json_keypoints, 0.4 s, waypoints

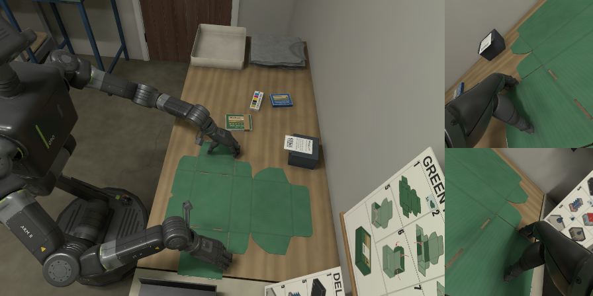R 635 -267 815, -3 0 -100, 100 1 -3, 96, tips 15 -11 123, 21 103 125, 4 109 124, -12 105 122, -28 103 103. L 630 163 814, -2 0 -100, -100 -1 2, 96, tips 15 10 124, 21 -105 124, 4 -109 124, -12 -105 122, -28 -103 103. Base. Camera 670 -604 1822, -3 62 -78, 99 10 4
{"right": {"points": [637.9, -266.9, 934.6, 576.9, -268.0, 816.1, 692.8, -266.6, 813.1], "thumb": [15.0, -10.6, 123.2], "index": [20.8, 103.1, 125.1], "middle": [4.0, 109.0, 124.2], "ring": [-12.5, 104.7, 121.7], "little": [-28.2, 103.1, 102.9]}, "left": {"points": [632.6, 163.2, 934.4, 571.9, 162.8, 815.7, 687.8, 163.9, 813.1], "thumb": [15.1, 10.5, 123.6], "index": [21.1, -105.4, 124.1], "middle": [4.2, -109.2, 124.2], "ring": [-12.4, -104.9, 121.6], "little": [-28.1, -103.2, 102.9]}, "base": [0.0, 0.0, 0.000]}

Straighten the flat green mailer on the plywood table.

{"right": {"points": [574.7, -258.0, 929.5, 515.7, -258.8, 812.6, 620.5, -257.5, 806.8], "thumb": [15.0, -10.9, 124.1], "index": [20.8, 105.2, 124.1], "middle": [4.2, 97.9, 126.4], "little": [-28.1, 103.4, 103.2]}, "left": {"points": [569.1, 173.3, 929.6, 510.0, 172.8, 812.5, 615.7, 174.0, 807.0], "thumb": [15.1, 10.9, 123.1], "index": [21.2, -102.7, 125.2], "middle": [4.3, -97.5, 126.5], "ring": [-12.5, -104.9, 121.5], "little": [-28.1, -103.4, 103.2]}, "base": [0.1, 0.1, 0.000]}
